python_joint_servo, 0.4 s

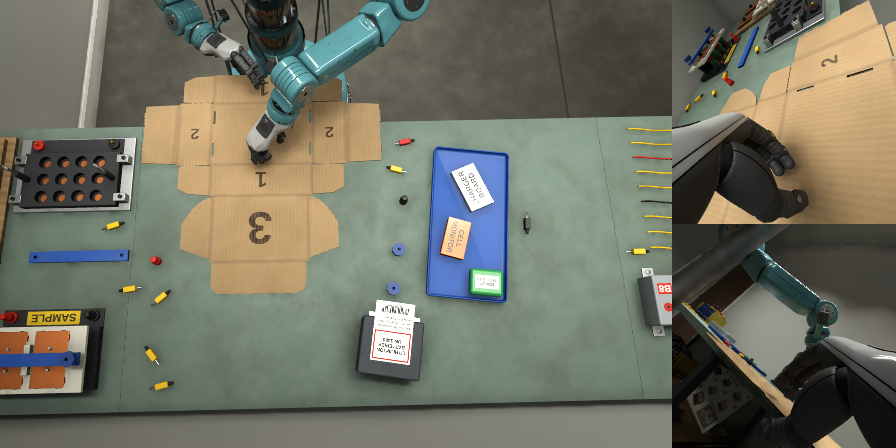R joints -21 19 -31 100 -25 21 25, 292 -20 7, 55 54 -64, 46 45 77, 40, tips 15 19 124, 21 74 125, 4 74 125. L joints 41 16 -56 86 37 -66 1, 465 25 18, -9 11 -99, -64 76 14, 27, tips 16 -24 124, 21 -65 124, 4 -68 124. Torso joints 355. Base. Camera 898 159 1007, -24 1 -97, 2 100 0
right.servo_j([-0.366, 0.330, -0.539, 1.739, -0.442, 0.374, 0.430])
right.gripper.move(0.040)
right.move_thumb(0.015, 0.019, 0.124)
right.move_index(0.021, 0.074, 0.125)
right.move_middle(0.004, 0.074, 0.125)
left.servo_j([0.718, 0.277, -0.981, 1.502, 0.644, -1.153, 0.024])
left.gripper.move(0.027)
left.move_thumb(0.016, -0.024, 0.124)
left.move_index(0.021, -0.065, 0.124)
left.move_middle(0.004, -0.068, 0.124)
torso.move(0.355)
base.move(0.000, 0.000, 0.000)

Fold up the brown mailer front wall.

right.servo_j([-0.357, 0.404, -0.584, 1.903, -0.439, 0.210, 0.483])
right.gripper.move(0.039)
left.servo_j([0.714, 0.273, -0.989, 1.482, 0.642, -1.155, 0.020])
left.gripper.move(0.034)
left.move_thumb(0.015, -0.024, 0.124)
left.move_index(0.022, -0.076, 0.127)
left.move_middle(0.004, -0.072, 0.126)
